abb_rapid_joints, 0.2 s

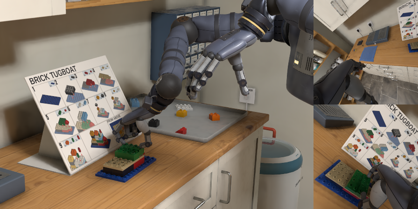R joints 84 28 -110 97 46 -83 117, 571 -146 53, 0 0 -100, 81 -59 0, 30, tips 16 17 108, 16 78 109, 7 45 63, -10 42 56, -22 42 51. L joints 99 73 -74 128 -103 86 -126, 460 283 329, 0 0 -100, -100 0 0, 96, tips 15 12 123, 21 -106 124, 4 -106 125, -13 -107 122, -28 -104 102. Torso joints 804. Camera 800 1292 589, -20 -94 -27, -98 20 2
T_ROB_R: MoveAbsJ [84.2,27.7,-110.3,96.8,46.3,-82.6,117.4], vmax, fine, tool0;
T_ROB_R: g_MoveTo 30.0;
T_ROB_R: Set_thumb [15.9,16.6,107.7];
T_ROB_R: Set_index [16.1,78.0,108.5];
T_ROB_R: Set_middle [6.6,45.3,62.6];
T_ROB_R: Set_ring [-10.0,42.2,56.1];
T_ROB_R: Set_little [-21.8,41.7,50.8];
T_ROB_L: MoveAbsJ [98.7,73.3,-74.4,127.8,-103.4,85.7,-126.1], vmax, fine, tool0;
T_ROB_L: g_MoveTo 96.0;
T_ROB_L: Set_thumb [15.0,12.0,123.1];
T_ROB_L: Set_index [21.1,-105.7,124.2];
T_ROB_L: Set_middle [4.0,-106.2,125.3];
T_ROB_L: Set_ring [-12.6,-106.9,121.5];
T_ROB_L: Set_little [-28.2,-104.4,102.2];
Set_torso [804.3];

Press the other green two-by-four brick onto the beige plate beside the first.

T_ROB_R: MoveAbsJ [84.4,28.0,-110.2,97.3,46.4,-82.9,117.4], vmax, fine, tool0;
T_ROB_R: g_MoveTo 15.1;
T_ROB_R: Set_thumb [16.5,27.5,105.3];
T_ROB_R: Set_index [17.0,67.3,105.4];
T_ROB_R: Set_middle [6.6,44.5,63.1];
T_ROB_R: Set_ring [-10.5,41.7,56.8];
T_ROB_R: Set_little [-21.2,41.3,51.5];
